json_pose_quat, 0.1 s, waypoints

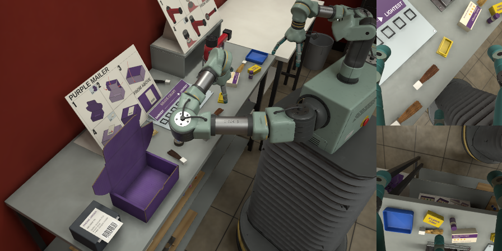R 420 -314 948, 0 0 -100, 0 100 0, 142, tips 0 -82 147, 71 41 147, -71 41 147. L 469 134 974, 35 -41 -84, 2 -90 44, 142, tips 0 82 147, 71 -41 147, -71 -41 147. Base. Camera -301 997 1849, 53 -48 -70, -67 -75 0
{"right": {"position": [0.420, -0.314, 0.948], "rotation": [0.001, 0.000, -1.000, 0.000], "gripper": 0.142, "thumb": [0.000, -0.082, 0.147], "index": [0.071, 0.041, 0.147], "middle": [-0.071, 0.041, 0.147]}, "left": {"position": [0.469, 0.134, 0.974], "rotation": [0.222, 0.959, 0.049, 0.169], "gripper": 0.142, "thumb": [0.000, 0.082, 0.147], "index": [0.071, -0.041, 0.147], "middle": [-0.071, -0.041, 0.147]}, "base": [0.000, 0.000, 0.000]}

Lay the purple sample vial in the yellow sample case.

{"left": {"position": [0.477, 0.090, 1.006], "rotation": [0.193, 0.958, 0.021, 0.210]}}
